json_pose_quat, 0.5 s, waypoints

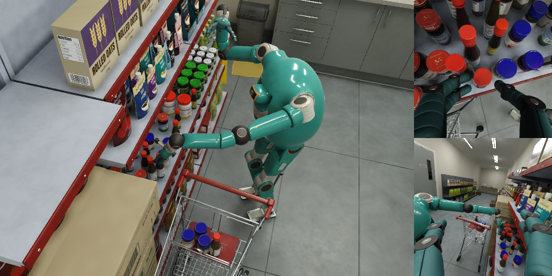R 300 -242 1330, 31 95 -7, 94 -29 20, 126, tips 0 -75 146, 12 74 147, -12 74 147. L 705 146 911, 29 -37 -88, -73 -68 5, 40, tips 0 29 145, 12 -28 147, -12 -28 146. Base. Camera 832 1385 2412, -19 -65 -74, -97 25 3
{"right": {"position": [0.300, -0.242, 1.330], "rotation": [0.344, -0.545, -0.486, -0.590], "gripper": 0.126, "thumb": [0.000, -0.075, 0.146], "index": [0.012, 0.074, 0.147], "middle": [-0.012, 0.074, 0.147]}, "left": {"position": [0.705, 0.146, 0.911], "rotation": [0.118, 0.892, -0.382, 0.212], "gripper": 0.040, "thumb": [0.000, 0.029, 0.145], "index": [0.012, -0.028, 0.147], "middle": [-0.012, -0.028, 0.146]}, "base": [0.000, 0.000, 0.000]}

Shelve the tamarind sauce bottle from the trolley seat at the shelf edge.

{"left": {"position": [0.711, 0.137, 0.913], "rotation": [0.046, 0.956, -0.197, 0.213], "middle": [-0.012, -0.029, 0.146]}}
